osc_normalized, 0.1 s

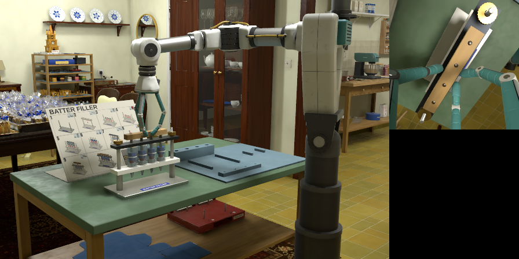R 603 23 203, 3 -2 -100, -92 39 -4, 29, tips 0 -29 199, 13 11 198, -12 11 197. Base. Camera -200 1322 507, 42 -89 -19, -90 -43 0

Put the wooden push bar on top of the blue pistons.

[0.000, 0.000, 0.000, 0.000, 0.000, 0.000, 0.44, 0.000, 0.007, 0.000, 0.000, 0.000, 0.000, -0.006, -0.001, 0.003, 0.000, 0.000, 0.000]
